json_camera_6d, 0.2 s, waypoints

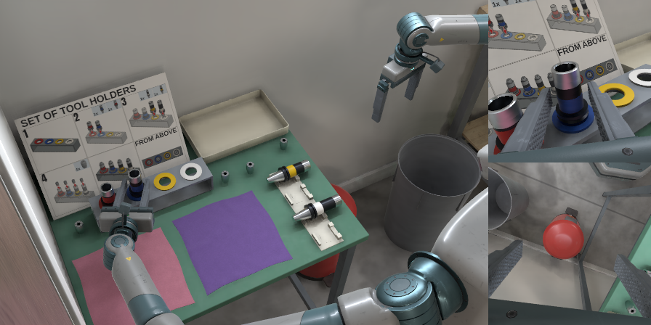R 418 -159 1645, -1 64 77, -77 49 -42, 128. L -293 60 1588, 1 -59 80, 100 1 0, 51. Base. Camera 1366, 1 -64 -77
{"right": {"position": [0.418, -0.159, 1.645], "rotation": [0.640, 0.592, -0.489, -0.768, 0.487, -0.416], "gripper": 0.128}, "left": {"position": [-0.293, 0.060, 1.588], "rotation": [0.009, -0.805, -0.593, 1.000, 0.012, 0.000], "gripper": 0.051}, "base": [0.000, 0.000, 0.000]}

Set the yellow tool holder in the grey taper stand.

{"right": {"position": [0.418, -0.159, 1.645], "rotation": [0.640, 0.592, -0.489, -0.768, 0.487, -0.416], "gripper": 0.128}, "left": {"position": [-0.292, 0.066, 1.574], "rotation": [0.010, -0.804, -0.594, 1.000, 0.011, 0.001], "gripper": 0.051}, "base": [0.000, 0.000, 0.000]}
